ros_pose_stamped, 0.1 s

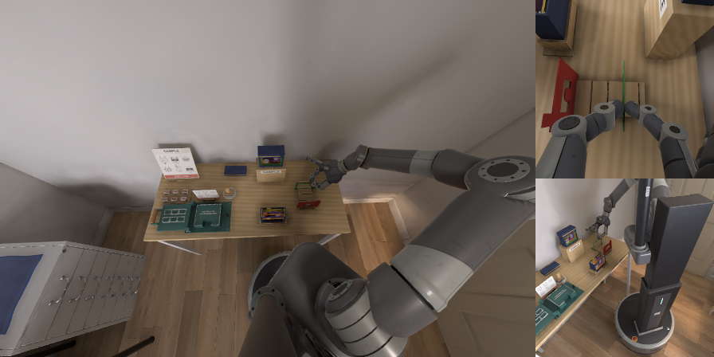R 482 300 115, -30 44 -84, 76 64 6, 0, tips 0 -13 176, 30 124 157, 0 10 179, -30 125 157. Base. Head 40 61. Camera -9 199 939, 37 31 -87, 64 -77 0
pose: {position: {x: 0.4821, y: 0.2998, z: 0.1151}, orientation: {x: -0.396, y: -0.874, z: -0.145, w: 0.239}}
gripper: {position: 0.0000}
thumb: {thumb_x: 0.0000, thumb_y: -0.0131, thumb_z: 0.1763}
index: {index_x: 0.0303, index_y: 0.1244, index_z: 0.1572}
middle: {middle_x: 0.0000, middle_y: 0.0096, middle_z: 0.1788}
ring: {ring_x: -0.0303, ring_y: 0.1247, ring_z: 0.1570}
base: {forward: 0.0000, left: 0.0000, turn_left: 0.000}
head: {pan: 0.700, tilt: 1.064}

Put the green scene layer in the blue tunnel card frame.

pose: {position: {x: 0.4822, y: 0.2999, z: 0.1420}, orientation: {x: -0.397, y: -0.875, z: -0.145, w: 0.239}}
thumb: {thumb_x: 0.0000, thumb_y: -0.0071, thumb_z: 0.1733}
index: {index_x: 0.0303, index_y: 0.1174, index_z: 0.1632}
middle: {middle_x: 0.0000, middle_y: -0.0024, middle_z: 0.1728}
ring: {ring_x: -0.0303, ring_y: 0.1187, ring_z: 0.1620}
base: {forward: -0.0002, left: 0.0000, turn_left: 0.001}
